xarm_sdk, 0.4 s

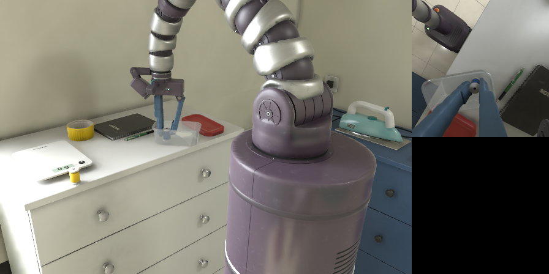R 594 -76 984, -1 0 -100, 73 69 0, 24. Camera -389 621 1486, 68 -62 -40, -67 -75 2
arm.set_servo_cartesian([594.2, -75.7, 984.2, -179.8, -0.4, 133.5])
arm.set_gripper_position(173)

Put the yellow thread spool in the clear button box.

arm.set_servo_cartesian([594.4, -75.5, 987.7, -179.8, -0.4, 133.5])
arm.set_gripper_position(252)
